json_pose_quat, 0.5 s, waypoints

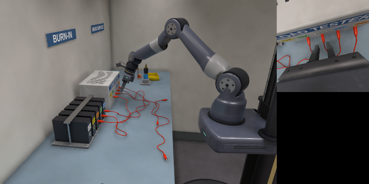R 588 -379 83, 39 -1 -92, -3 -100 0, 25. Camera 446 864 557, 3 -93 -37, -100 -3 1
{"arm": {"position": [0.588, -0.379, 0.083], "rotation": [0.002, 0.980, -0.012, 0.198], "gripper": 0.025}}

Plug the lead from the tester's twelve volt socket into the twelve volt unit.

{"arm": {"position": [0.500, -0.271, 0.098], "rotation": [-0.051, 0.944, 0.266, 0.187]}}
